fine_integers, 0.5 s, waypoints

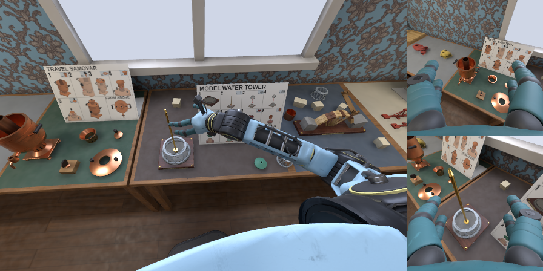R 520 -88 276, 74 44 -51, 51 -86 0, 105, tips 19 -62 132, 19 59 133, -19 59 133, -19 -60 133. L 470 501 509, 91 16 -38, 17 -99 0, 112, tips 19 66 131, 19 -66 131, -19 -66 131, -19 66 131. Base. Head -18 54. Camera 122 -22 722, 56 -18 -81, -31 -95 0
52022,-8835,27568,-24336,-6683,-13867,10466,1886,-6216,13212,1857,5870,13313,-1857,5890,13309,-1857,-5999,13260,47049,50055,50859,-25198,-2209,-16986,11170,1856,6608,13106,1857,-6600,13108,-1857,-6601,13108,-1857,6609,13104,0,0,0,-3150,9426

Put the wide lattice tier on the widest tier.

56768,-14028,35383,-21655,-8920,-14027,11118,1886,-6391,13089,1857,6389,13128,-1857,6412,13123,-1857,-6385,13143,47048,50020,50879,-25194,-2210,-16969,11170,1856,6612,13103,1857,-6616,13100,-1857,-6616,13100,-1857,6616,13100,-3,7,0,-3151,9411
